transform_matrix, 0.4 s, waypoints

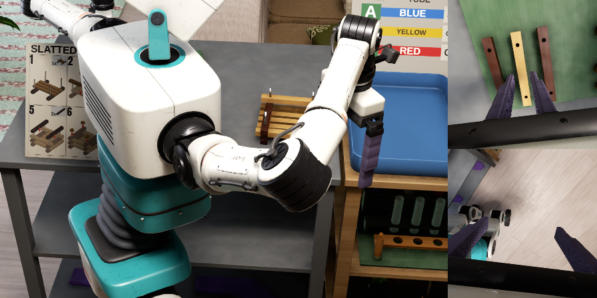R 294 -329 1187, 0 0 -100, 0 -100 0, 128. L 186 731 886, 0 0 -100, -32 -95 0, 30. Base. Camera -392 -1202 2033, 36 71 -60, 89 -45 0
right matrix: 1.000 -0.001 0.001 0.294 -0.001 -1.000 0.000 -0.329 0.001 0.000 -1.000 1.187; gripper: 0.128
left matrix: 0.948 -0.319 -0.001 0.186 -0.319 -0.948 -0.003 0.731 0.000 0.003 -1.000 0.886; gripper: 0.030
base: 0.000 0.000 0.000

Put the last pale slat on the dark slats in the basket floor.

right matrix: 1.000 -0.001 0.001 0.294 -0.001 -1.000 0.000 -0.328 0.001 0.000 -1.000 1.186
left matrix: 0.948 -0.317 0.001 0.186 -0.317 -0.948 -0.003 0.731 0.002 0.002 -1.000 0.845
